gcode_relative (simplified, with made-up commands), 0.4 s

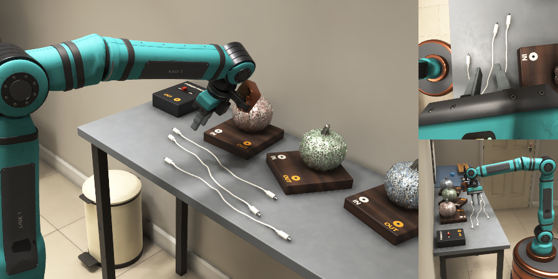R 629 -35 963, -7 45 -89, 99 13 -1, 28. Camera -341 -902 1624, 67 57 -48, 66 -75 3

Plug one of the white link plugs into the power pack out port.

G91 G1 X36.7 Y60.5 Z-15.7 A3.8 B0.1 C-11.5 S28.4
